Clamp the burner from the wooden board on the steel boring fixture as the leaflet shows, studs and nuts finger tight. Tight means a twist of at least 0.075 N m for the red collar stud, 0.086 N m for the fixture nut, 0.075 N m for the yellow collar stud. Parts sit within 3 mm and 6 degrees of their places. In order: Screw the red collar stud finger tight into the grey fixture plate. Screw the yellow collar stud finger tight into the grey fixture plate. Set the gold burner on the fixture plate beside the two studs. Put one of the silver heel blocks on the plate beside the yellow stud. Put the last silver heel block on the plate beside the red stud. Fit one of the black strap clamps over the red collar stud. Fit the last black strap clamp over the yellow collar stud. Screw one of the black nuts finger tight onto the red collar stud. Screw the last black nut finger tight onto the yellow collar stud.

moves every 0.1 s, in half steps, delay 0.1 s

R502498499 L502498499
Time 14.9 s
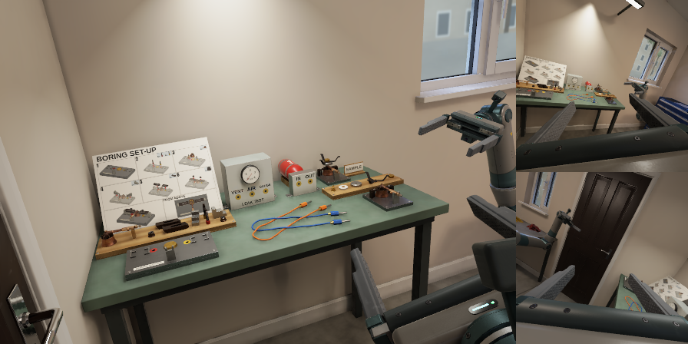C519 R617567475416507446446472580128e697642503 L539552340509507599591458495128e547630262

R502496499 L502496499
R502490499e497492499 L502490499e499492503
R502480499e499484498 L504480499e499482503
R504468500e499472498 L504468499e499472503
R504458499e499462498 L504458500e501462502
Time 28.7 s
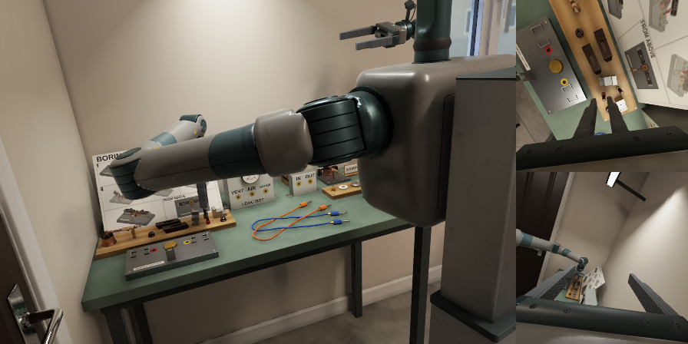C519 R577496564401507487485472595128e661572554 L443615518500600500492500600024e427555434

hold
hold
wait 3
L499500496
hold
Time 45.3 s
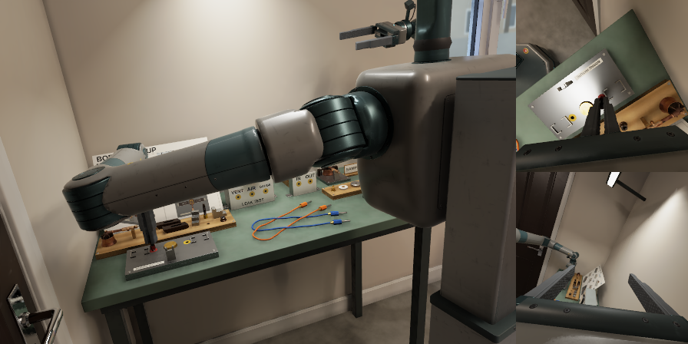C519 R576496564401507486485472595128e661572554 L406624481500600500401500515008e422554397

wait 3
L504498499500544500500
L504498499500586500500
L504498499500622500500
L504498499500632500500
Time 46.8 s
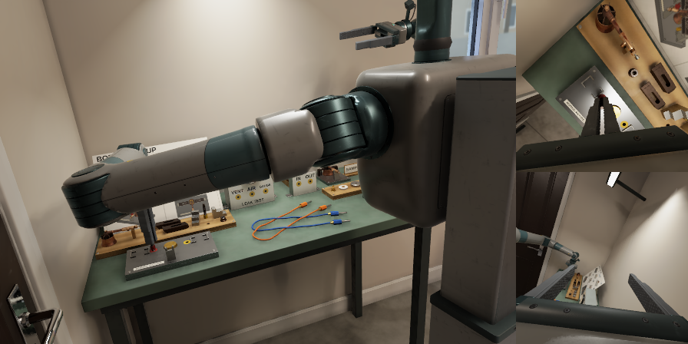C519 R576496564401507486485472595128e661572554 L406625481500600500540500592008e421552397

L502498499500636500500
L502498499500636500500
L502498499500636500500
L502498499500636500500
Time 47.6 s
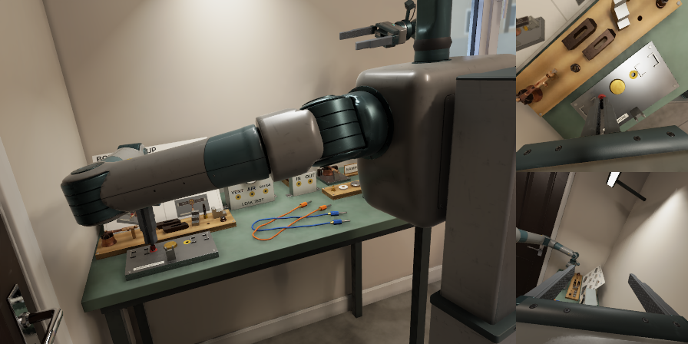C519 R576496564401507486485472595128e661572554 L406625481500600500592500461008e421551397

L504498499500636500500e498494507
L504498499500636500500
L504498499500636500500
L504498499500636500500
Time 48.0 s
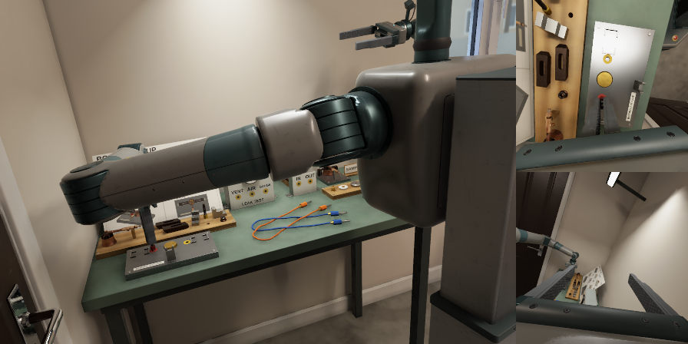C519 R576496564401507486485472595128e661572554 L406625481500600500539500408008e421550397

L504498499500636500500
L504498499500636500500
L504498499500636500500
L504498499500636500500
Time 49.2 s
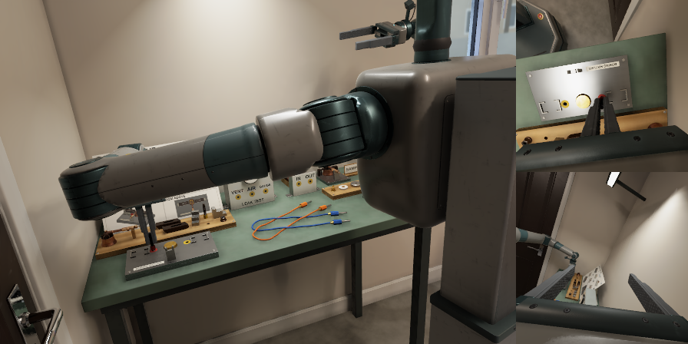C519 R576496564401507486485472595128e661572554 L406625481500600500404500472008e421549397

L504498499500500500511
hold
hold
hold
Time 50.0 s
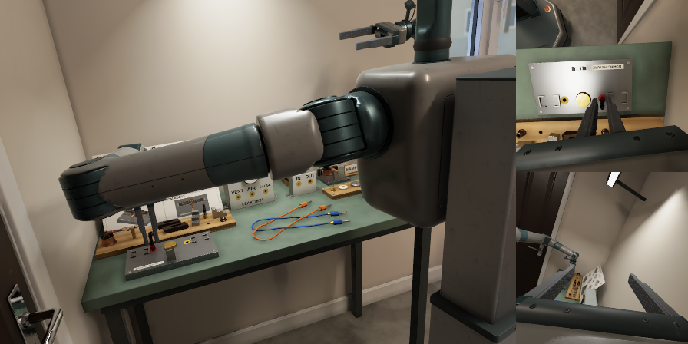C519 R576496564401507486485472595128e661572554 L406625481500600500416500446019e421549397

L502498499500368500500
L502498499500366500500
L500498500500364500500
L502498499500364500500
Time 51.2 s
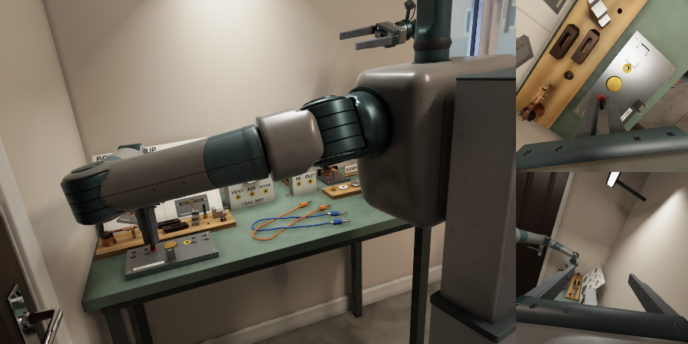C519 R576496564401507486485472595128e661572554 L406625481500600500597500476019e421551397

L502498499501366502500
L502498499500366500500
L502498499500364500500
L501498497500364500500e500498504
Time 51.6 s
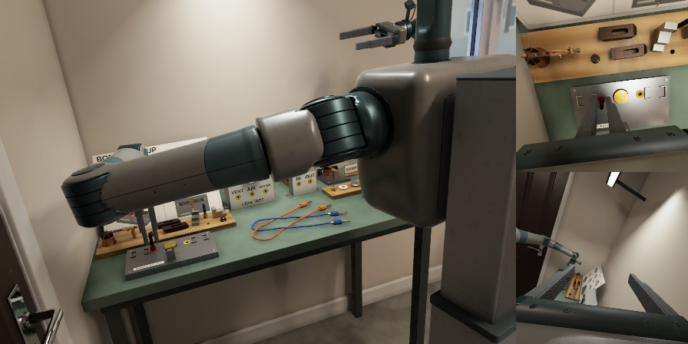C519 R576496564401507486485472595128e661572554 L406625481500600500586500551019e421552397

L501498497500364500500
L501496497500366500500
L502498499500366500500
L502498499500366500500
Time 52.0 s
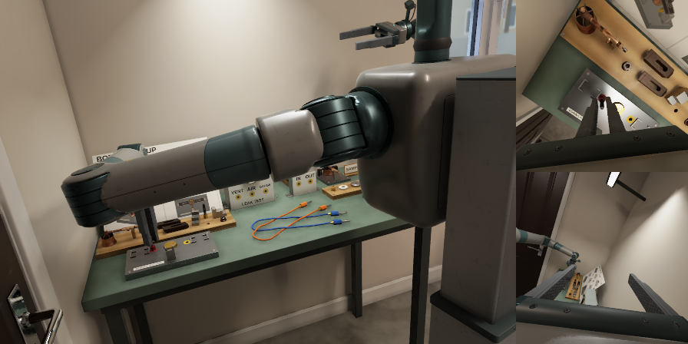C519 R576496564401507486485472595128e661572554 L406625481500600500526500597019e421552397

L502498499500364500500
L502498499500364500500
L504498499500364500500
L501498497500366500500
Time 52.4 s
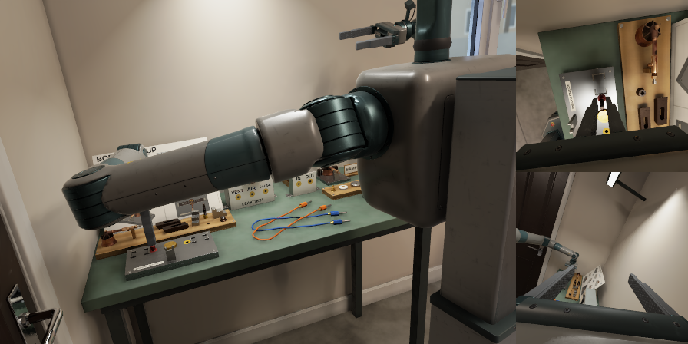C519 R576496564401507486485472595128e661572554 L406625481500600500451500587019e422553397

L501496497500366500500
L501498497500364500500
L502498499500388500500e500502506
L502498499500428500500
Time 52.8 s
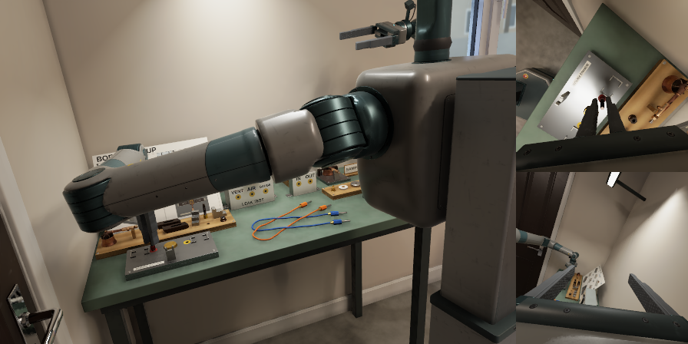C519 R576496564401507486485472595128e661572554 L406625481500600500404500530019e422554396

hold
hold
L502498499500498500481
hold
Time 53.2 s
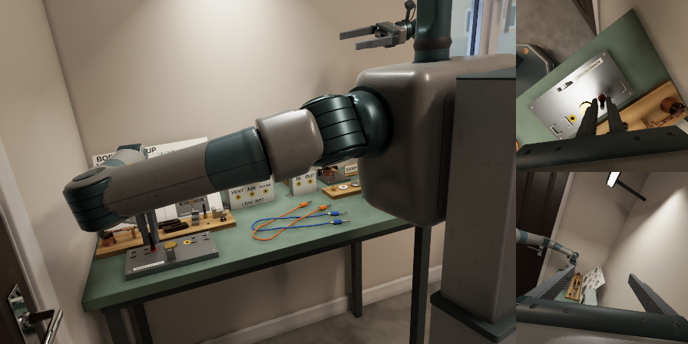C519 R576496564401507486485472595128e661572554 L406625481500600500401500516018e422554396

hold
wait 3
L504498499500544500500
L504498499500588500500
L504498499500622500500
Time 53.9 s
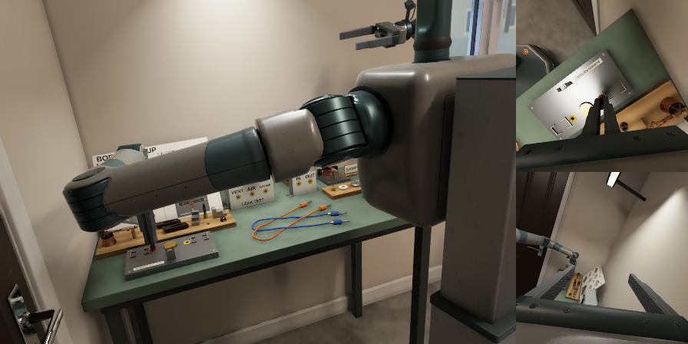C519 R576496564401507486485472595128e661572554 L406625481500600500404500527008e422554396

L504498499500632500500
L504498499500634500500
L504498499500636500500
L504498499500636500500
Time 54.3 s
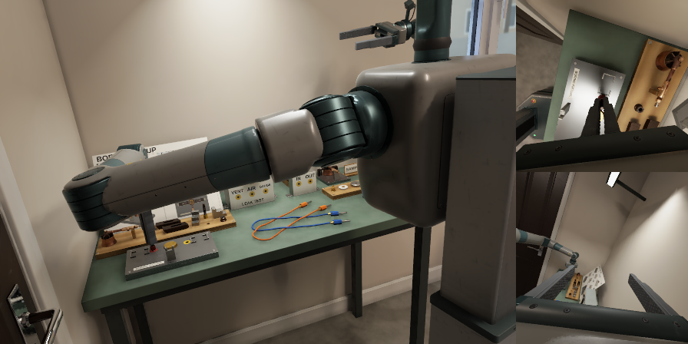C519 R576496564401507486485472595128e661572554 L406625481500600500447500585008e422554397

L504498499500636500500e498490505
L504498499500636500500
L504498499500636500500
L504498499500636500500
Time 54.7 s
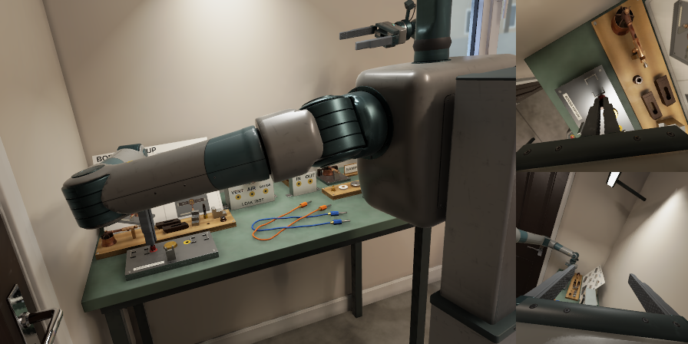C519 R576496564401507486485472595128e661572554 L406625481500600500522500598008e421552397

L504498499500636500500
L504498499500636500500
L504498499500636500500
L504498499500638500500
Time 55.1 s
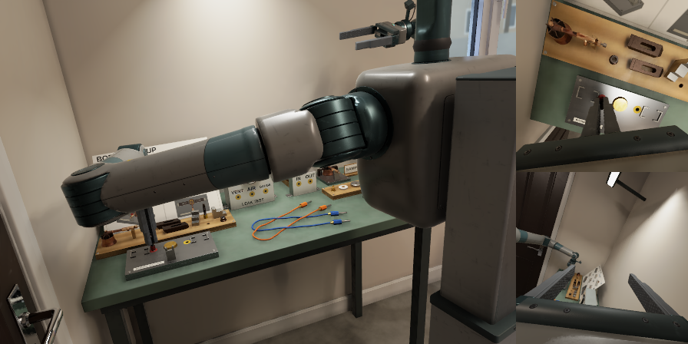C519 R576496564401507486485472595128e661572554 L406625481500600500584500555008e421552397

L504498499500638500500
L504498499500636500500
L504498499500636500500
L504498499500636500500e499490503
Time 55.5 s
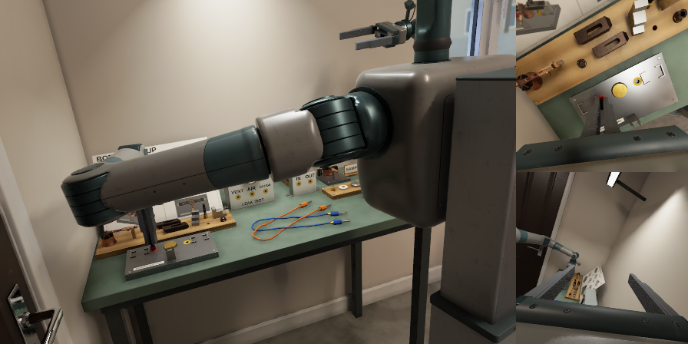C519 R576496564401507486485472595128e661572554 L406625481500600500598500480008e421552397

L504498499500636500500
L504498499500636500500
L504498499500636500500
L504498499500636500500
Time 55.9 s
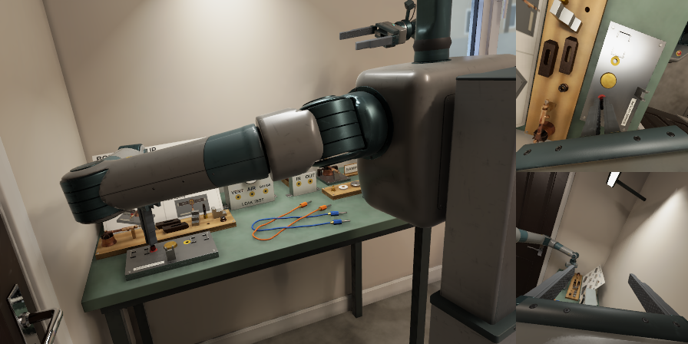C519 R576496564401507486485472595128e661572554 L406625481500600500555500417008e421550397

L502498499500636500500
L502498499500634500500
L502498499500634500500
L502498499500634500500
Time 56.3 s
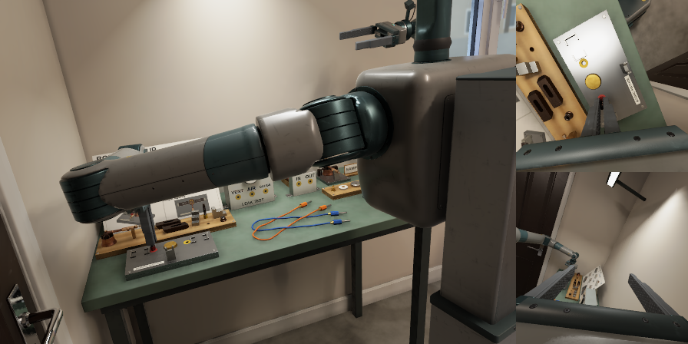C519 R576496564401507486485472595128e661572554 L406625481500600500481500402008e421550397

L502498499500636500500
L502498499500636500500
L502498499500628500500
L502498499500592500500
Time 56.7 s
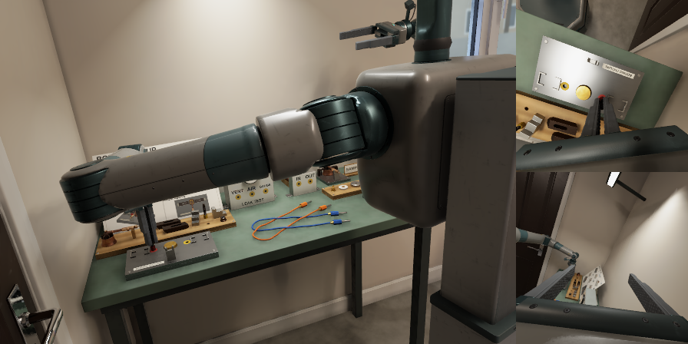C519 R576496564401507486485472595128e661572554 L406625481500600500417500444008e421550397

L502498499500550500500
hold
hold
hold
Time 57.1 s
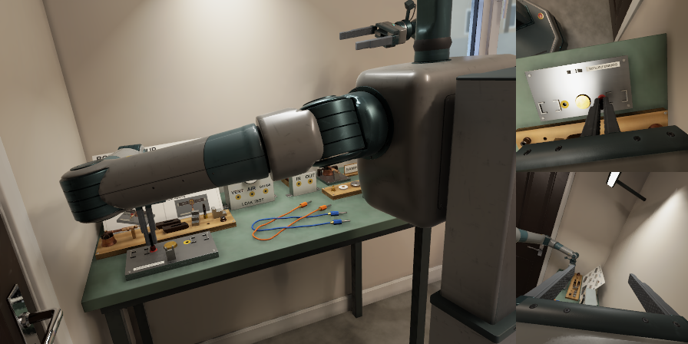C519 R576496564401507486485472595128e661572554 L406625481500600500404500471008e421550397

hold
L502496499500500500511
hold
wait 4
L504498499
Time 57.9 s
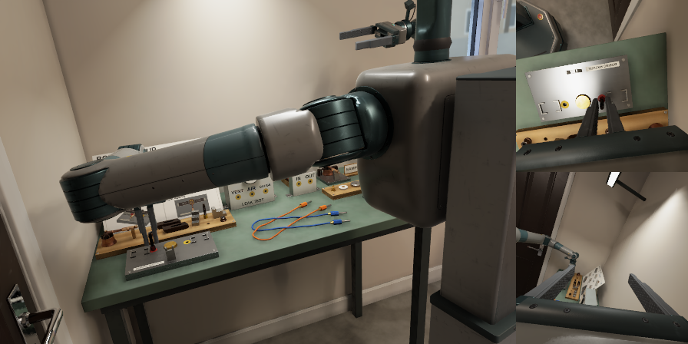C519 R576496564401507486485472595128e661572554 L406625481500600500404500472019e421550397

hold
L501500497500478500500e500496504
L501498497500436500500
L501498497500396500500
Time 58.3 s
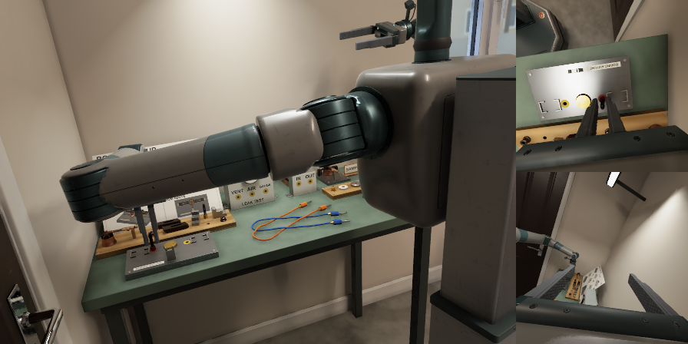C519 R576496564401507486485472595128e661572554 L406625481500600500408500460019e421549397

L502498499500374500500
L502498499500368500500
L502498499500366500500
L502498499500366500500
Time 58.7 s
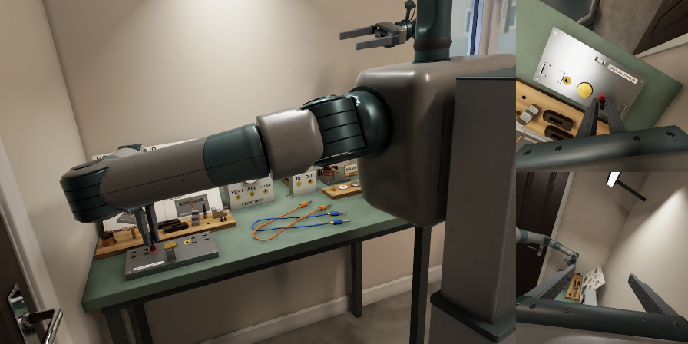C519 R576496564401507486485472595128e661572554 L406625481500600500458500409019e421550397

L501498497500364500500
L501498497500364500500e500500504
L501496497500364500500
L502496499500366500500
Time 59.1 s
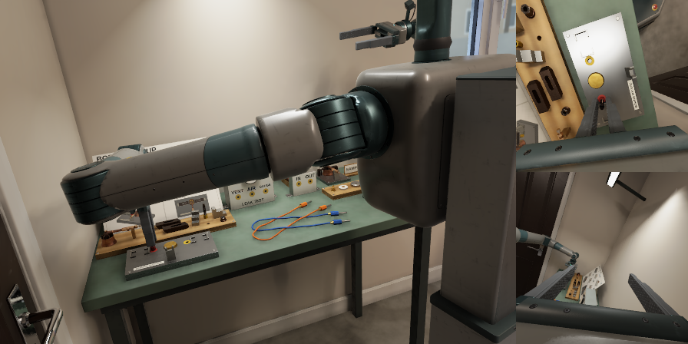C519 R576496564401507486485472595128e661572554 L406625481500600500535500406019e421550397

L502498499500366500500
L502498499500366500500
L502498499501364502500
L502498499501364502500
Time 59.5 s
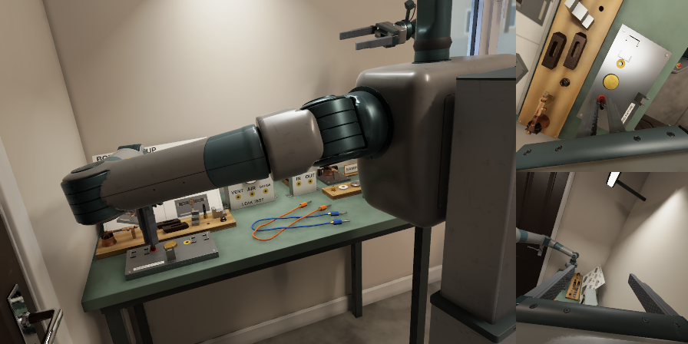C519 R576496564401507486485472595128e661572554 L406625481500600500590500457019e421551397

L504498499500364500500
L504498499500366500500e500498504
L502498499500366500500
L501498497500366500500
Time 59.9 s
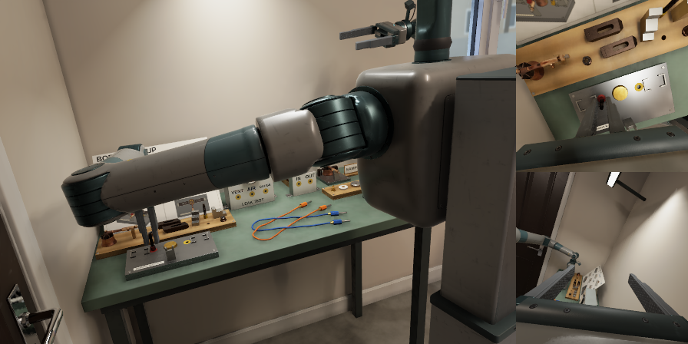C519 R576496564401507486485472595128e661572554 L406625481500600500595500533019e421551397

L501498497500364500500
L501498497500364500500
L502498499500364500500
L502498499500364500500
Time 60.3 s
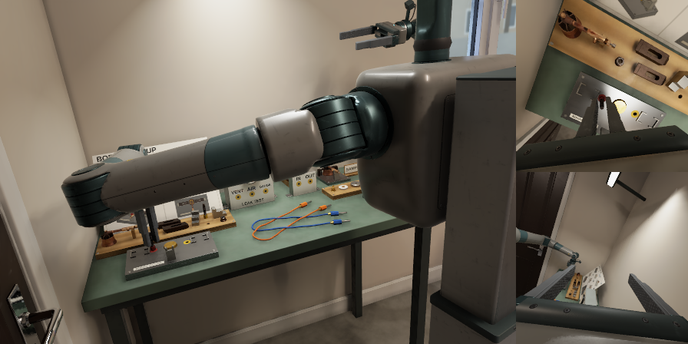C519 R576496564401507486485472595128e661572554 L406625481500600500544500590019e421552397

L502498499500366500500
L502498499500366500500
L501496497500366500500
L501496497500364500500
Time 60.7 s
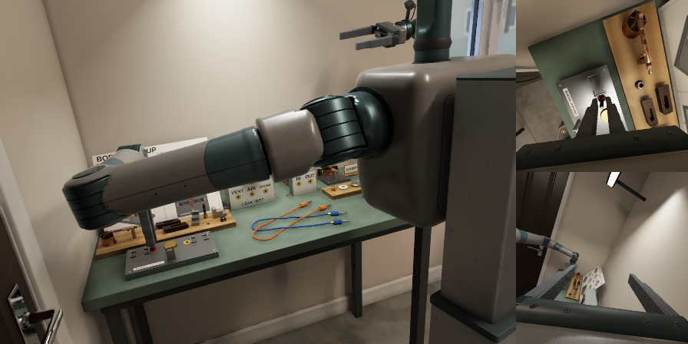C519 R576496564401507486485472595128e661572554 L406625481501600500469500595019e422554397

L501496497500364500500
L502498499500364500500e500502506
L502500499500366500500
L502498499500388500500
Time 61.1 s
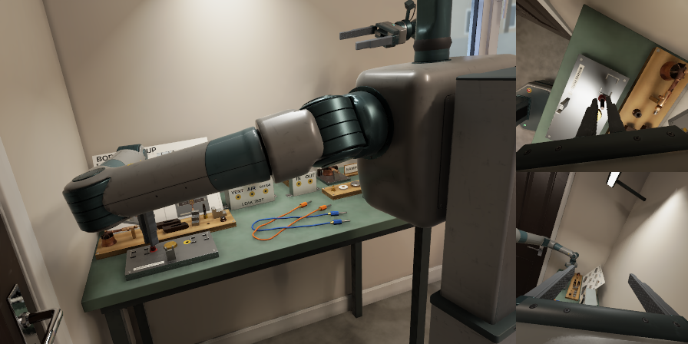C519 R576496564401507486485472595128e661572554 L406625481500600501411500546019e422554396

L502498499500430500500
hold
hold
L502498499500498500481
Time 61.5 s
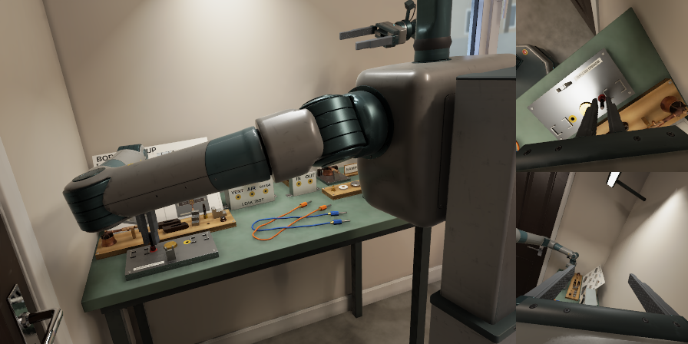C519 R576496564401507486485472595128e661572554 L406625481500600501401500517019e422554396

hold
hold
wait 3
L503498497500546500500
L503498497500592500500
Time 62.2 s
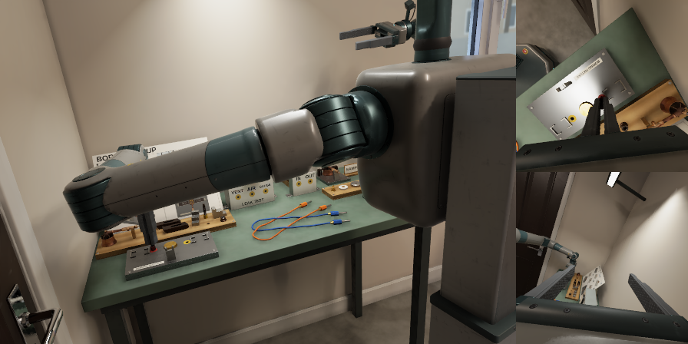C519 R576496564401507486485472595128e661572554 L406625481500600500401500517008e422554396

L503498497500630500500
L503498497498640501500
L502498499500644500500
L502498499501644502500
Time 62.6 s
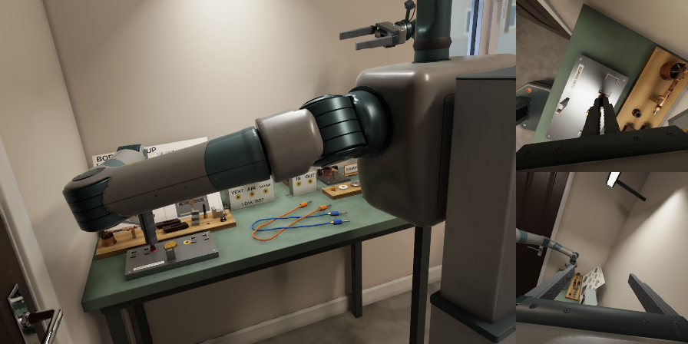C519 R576496564401507486485472595128e661572554 L406625481500600500436500576008e422554397

L502498499501644502500e498492505
L502498499501644502500
L502498499501646502500
L502498499501646502500
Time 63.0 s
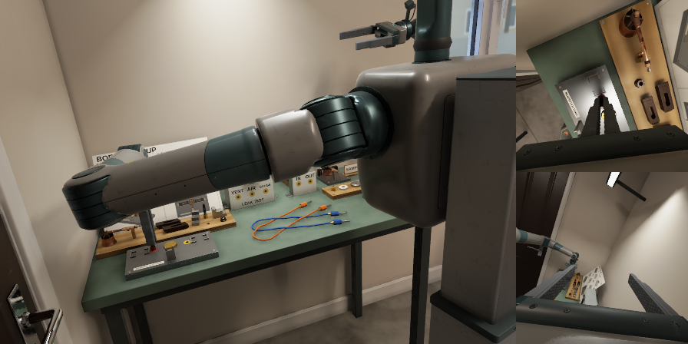C519 R576496564401507486485472595128e661572554 L406625481500600500513500599008e421553397

L502498499500646500500
L502498499500644500500
L502498499500644500500
L502498499500644500500
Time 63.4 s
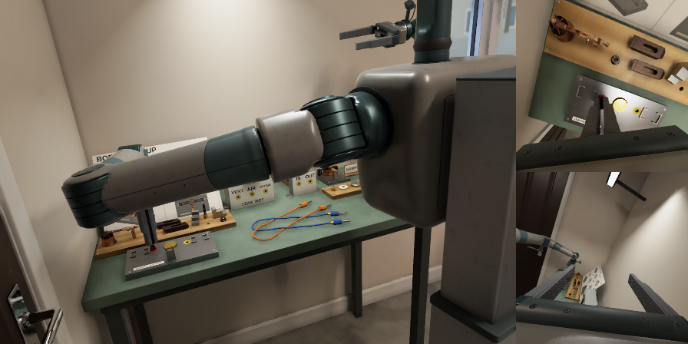C519 R576496564401507486485472595128e661572554 L406625481500600500582500557008e421552397

L502498499500644500500e499490503
L502498499500646500500
L502498499500646500500
L502498499500646500500
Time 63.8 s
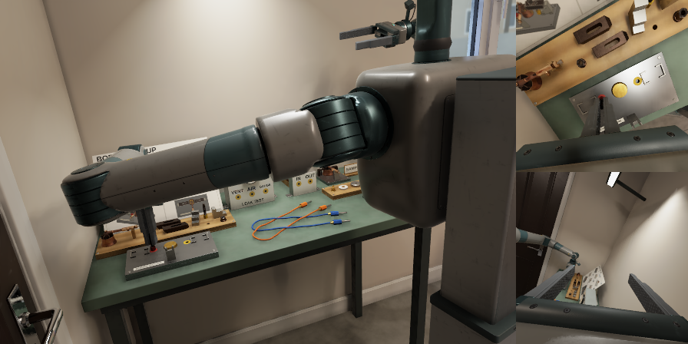C519 R576496564401507486485472595128e661572554 L406625481500600500597500478008e421551397

L504498499500644500500
L504498499500644500500
L504498499500644500500
L504498499500644500500
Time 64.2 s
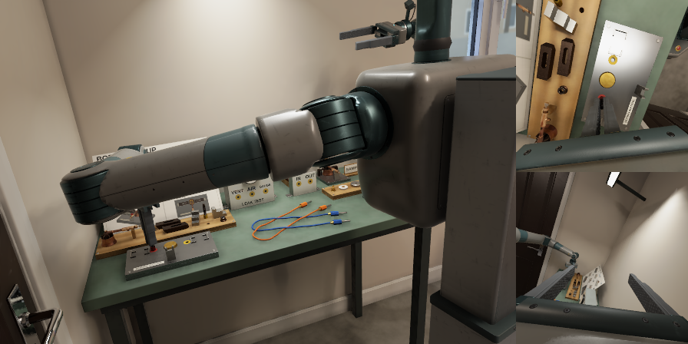C519 R576496564401507486485472595128e661572554 L406626481500600500549500413008e421551397

L504498499500646500500
L504498499500646500500
L504498499500646500500
L504498499500644500500e498492507
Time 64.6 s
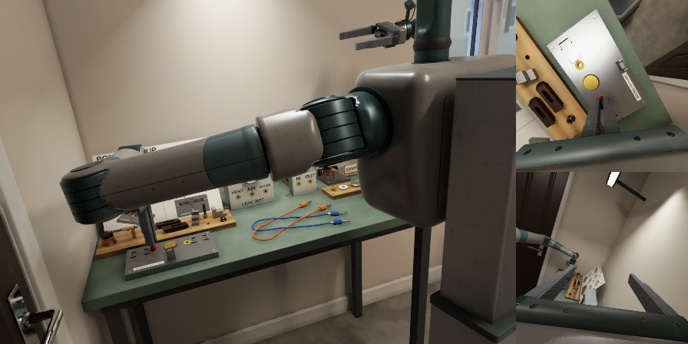C519 R576496564401507486485472595128e661572554 L406626481500600500468500405008e421551397

L504498499500644500500
L504498499500636500500
L504498499500598500500
L504498499500554500500
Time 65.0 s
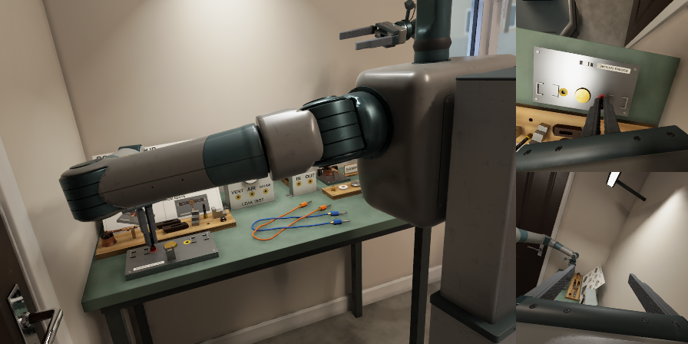C519 R576496564401507486485472595128e661572554 L406626481500600500410500457008e421549397

hold
hold
hold
hold
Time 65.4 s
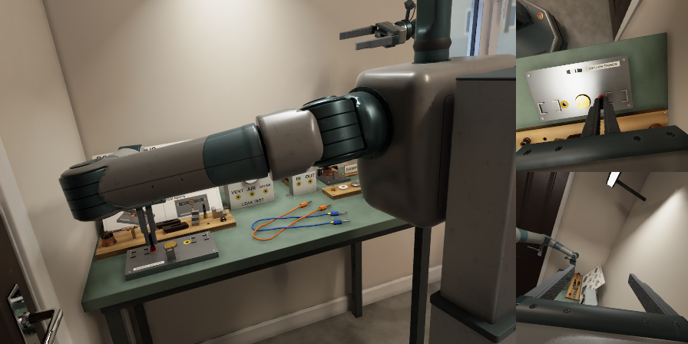C519 R576496564401507486485472595128e661572554 L406626481500600500404500471008e421549397

L504498499500500500515
hold
hold
hold
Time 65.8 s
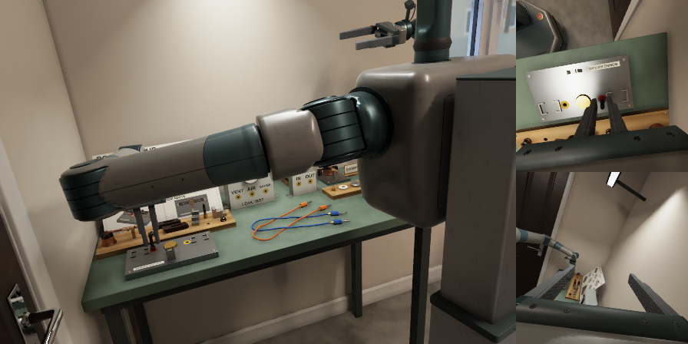C519 R577496564401507486485472595128e661572554 L406626481500600500404500472023e421549397

L501498497500474500500
L501498497500430500500
L501496497500390500500
L502496499500366500500
L502496499500358500500
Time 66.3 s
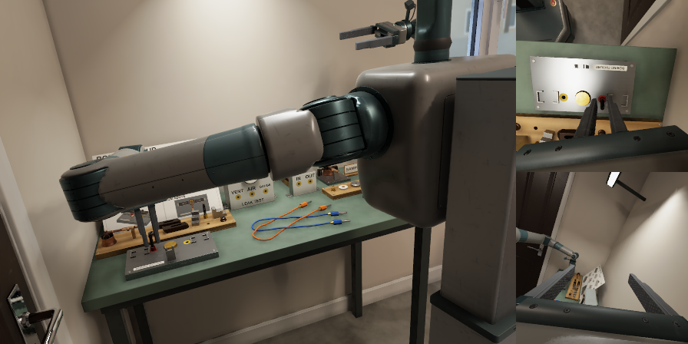C519 R576496564401507486485472595128e661572554 L406626481500600500423500436023e421550397

L502498499500356500500
L502498499500356500500e500498504
L501498497500356500500
L501496497500356500500
